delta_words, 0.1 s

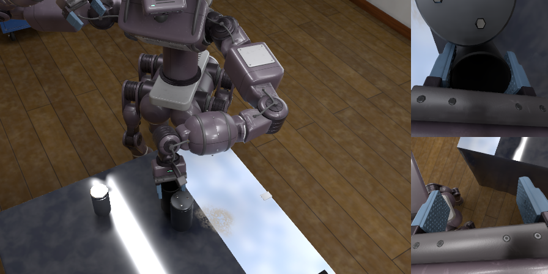R -329 782 1258, 69 58 -44, -55 1 -84, 94. L -47 1082 805, 8 95 -31, -97 1 -24, 59. Camera 1171, 4 72 69, 100 -5 0

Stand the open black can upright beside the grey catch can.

R away 1 tipaway 0 L right 2 down 5 near 1 tipaway 0 open 29
